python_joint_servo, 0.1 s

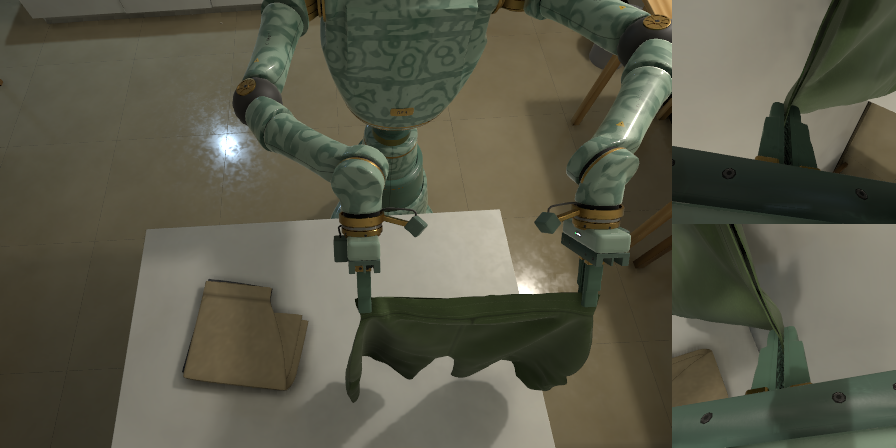R joints 90 17 -71 65 70 -84 -19, 711 -125 531, 75 1 -67, 67 0 75, 3. L joints 107 31 -103 70 86 -62 -25, 712 230 531, 74 0 -67, -67 0 -74, 3. Torso joints 479. Base. Camera 924 -146 1246, -45 -3 -89, 2 100 -4
right.servo_j([1.574, 0.302, -1.247, 1.137, 1.229, -1.470, -0.327])
right.gripper.move(0.003)
left.servo_j([1.870, 0.545, -1.801, 1.215, 1.509, -1.089, -0.430])
left.gripper.move(0.003)
torso.move(0.479)
base.move(0.000, 0.000, 0.000)

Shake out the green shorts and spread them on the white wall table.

right.servo_j([1.574, 0.307, -1.247, 1.149, 1.227, -1.474, -0.319])
right.gripper.move(0.000)
left.servo_j([1.873, 0.549, -1.802, 1.226, 1.503, -1.089, -0.422])
left.gripper.move(0.000)
base.move(0.002, 0.000, 0.000)
